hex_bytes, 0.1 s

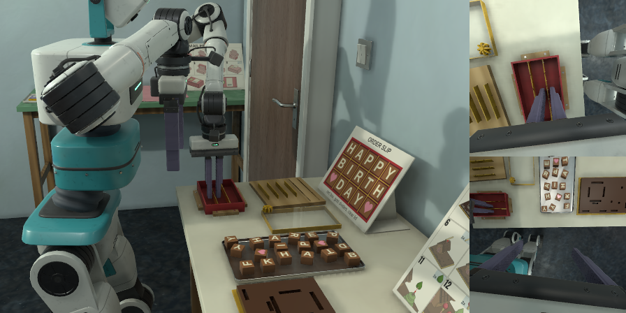R -118 318 935, 0 100 0, 4 0 -100, 128. L -51 539 1240, 0 100 0, -98 0 -20, 14. Base. Camera 562, 0 33 95, 100 -2 0

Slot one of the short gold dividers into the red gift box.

8008008008008008000008008007E7800800800E4F800800800
